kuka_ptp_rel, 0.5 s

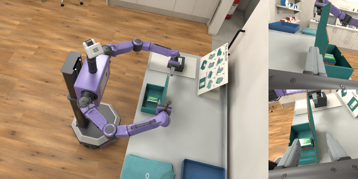R joints 102 41 94 68 -7 -89 143, 603 -112 242, 0 87 -50, 100 0 0, 60. L joints 81 44 99 50 25 -102 120, 633 214 162, 0 -100 0, -100 0 0, 0. Torso joints 664. Base. Camera 466 -913 1630, -6 52 -85, 97 22 7

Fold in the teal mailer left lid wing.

R: PTP_REL {A1 -2.06, A2 -4.47, A3 -2.62, A4 3.47, A5 -4.41, A6 10.84, A7 -3.63}
R: GRIP(44.7)
L: PTP_REL {A1 -0.17, A2 1.32, A3 -0.88, A4 5.79, A5 -2.22, A6 6.65, A7 -3.19}
